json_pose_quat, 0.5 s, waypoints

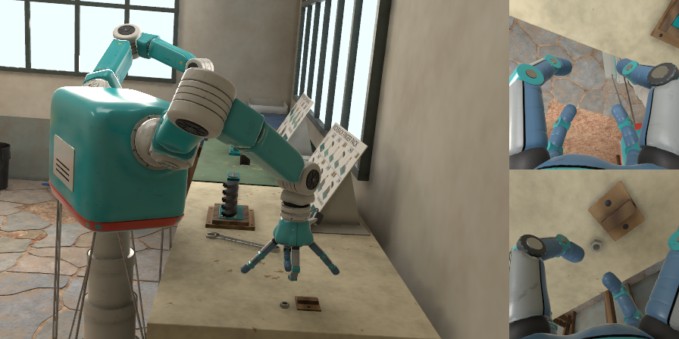R 207 -515 65, 0 -1 -100, -44 -90 1, 30, tips 0 -22 111, 96 0 109, 0 22 111, -95 0 110. L 353 244 210, -1 0 -100, 58 -81 -1, 64, tips 0 39 123, 38 0 123, 0 -39 123, -39 0 123. Base. Camera -467 -1390 549, 53 82 -23, 85 -53 8
{"right": {"position": [0.207, -0.515, 0.065], "rotation": [0.004, 0.974, -0.226, 0.003], "gripper": 0.030, "thumb": [0.000, -0.022, 0.111], "index": [0.096, 0.000, 0.109], "middle": [0.000, 0.022, 0.111], "ring": [-0.095, 0.000, 0.110]}, "left": {"position": [0.353, 0.244, 0.210], "rotation": [0.003, -0.952, -0.307, 0.006], "gripper": 0.064, "thumb": [0.000, 0.039, 0.123], "index": [0.038, 0.000, 0.123], "middle": [0.000, -0.039, 0.123], "ring": [-0.039, 0.000, 0.123]}, "base": [0.000, 0.000, 0.000]}

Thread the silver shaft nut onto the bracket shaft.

{"right": {"position": [0.195, -0.522, 0.058], "rotation": [0.003, 0.973, -0.233, 0.002], "gripper": 0.031, "thumb": [0.000, -0.023, 0.111], "ring": [-0.096, 0.000, 0.108]}, "left": {"position": [0.354, 0.244, 0.210], "thumb": [0.000, 0.038, 0.123], "index": [0.039, 0.000, 0.123]}}
